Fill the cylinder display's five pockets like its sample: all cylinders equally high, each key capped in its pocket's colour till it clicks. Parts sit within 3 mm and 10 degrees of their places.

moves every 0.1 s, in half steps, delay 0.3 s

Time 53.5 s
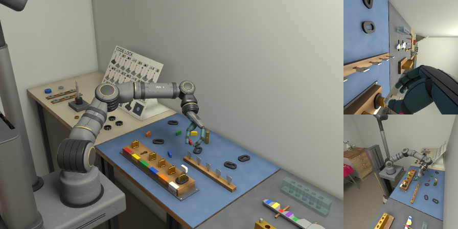C527 R527672523466575443583497445025t513521604i518558606m503558605e448628534

R544472631552474479500e535480466
R530462627554482478500e530486474
R519456615553490482500e523490478
R510456597550496485500e518494483
R505460577543498489500e515494488
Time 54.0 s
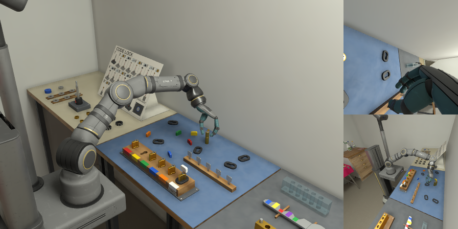C527 R541672547487591462594499466025t513521604i518558606m503558605e457624527

R504466555532498494500
R502478532520500497500
R501490514
R501498504504500499500
hold
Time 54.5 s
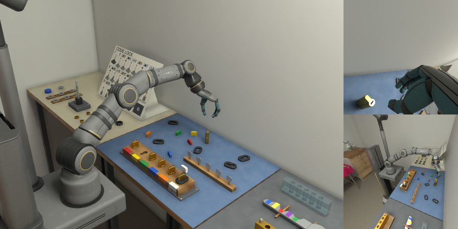C527 R544663570499600496595499470025t513521604i518558606m503558605e462623523

hold
hold
hold
R500516498
R500534498
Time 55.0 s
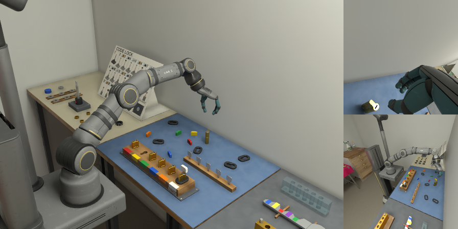C527 R544662572500600500595500470025t513521604i518558606m503558605e462623523

R500552498
R500560498
R501564498
R502562500
R502554500
R500542500
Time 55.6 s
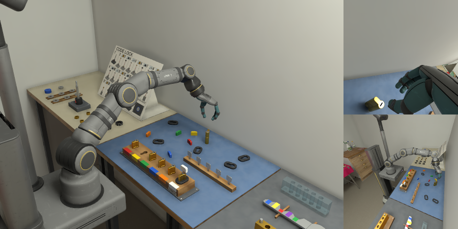C527 R544670572500600500595500470025t513521604i518558606m503558605e460622524

R500524498
hold
R501502498
hold
hold
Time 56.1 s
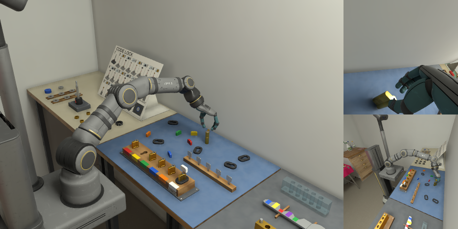C527 R544682572500600500595500470025t513521604i518558606m503558605e460624525

hold
R500506498
R500516498500498500500
R500526500
R500528500
R500524500
R501518498
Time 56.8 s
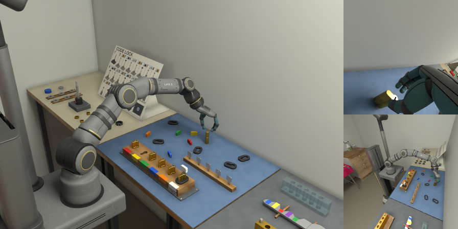C527 R544684572500600500595500470025t513521604i518558606m503558605e460624525

hold
hold
R500500500
hold
hold
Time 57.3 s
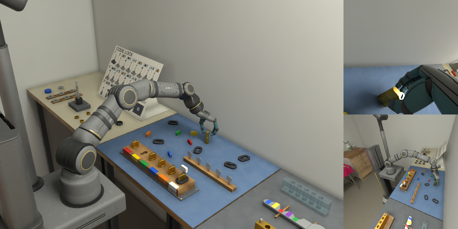C527 R544689572500600500596500471025t513521604i518558606m503558605e460626526

Rt500502500i500496500m500497500
Rt500505500i500494500m500495500
Ri500494500m500495500
Ri500493500m500495500
Rt500503501i500494500m500495500
Rt500503501i500493500m500495500
Rt500504500i500493500m500494500
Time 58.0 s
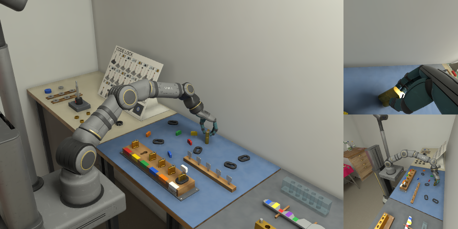C527 R544689572500600500596500471016t513525604i518553606m503553605e460626526

Rt500503499i500496499m500499499
Rt500507498i500496498m500498499
Rt500511497i499494497m500497498
R501498498t501513496i499496497
R501488498
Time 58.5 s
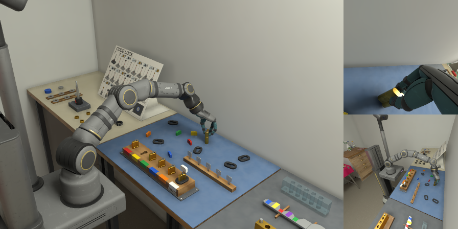C527 R544689572500600500596500471009t513526605i518545606m503550606e460626526

R500476498500498500500t502509497i500498498
R490464494500488500500i500496498
R476462487500474500500t501507498
R452462473500448500500
R429464462498424500500t500509497i500494497m501496498
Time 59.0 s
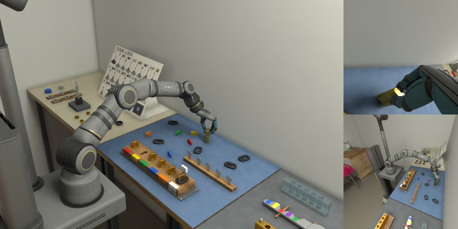C527 R544686572500600500596500473008t513528604i518546606m503550606e459623525

R407468451498404500500t500510497i500493497
R398474447498394500500
R403480450500396500500i499494498
R414482454500406500500
R421486458500414500500m500495498
